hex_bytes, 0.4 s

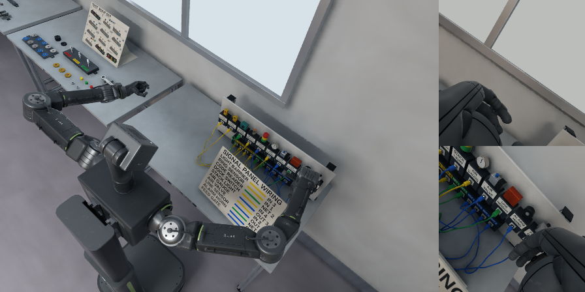R 451 1044 579, -14 97 -19, 57 24 79, 62, tips 13 2 104, 18 76 105, 3 76 105, -10 77 102, -23 78 91. L -225 1000 1063, 96 26 -7, -7 0 -100, 14, tips 14 -21 91, 14 -58 91, 5 -37 62, -8 -33 56, -18 -33 50. Base. Camera 1390, 10 79 60, 99 -13 0

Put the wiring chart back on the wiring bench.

7F07F98068008008003C88008008008008008008008008008008008008008008007FD7FB7FF800800800D2A800800800800800800800800800800800800800800800800800800
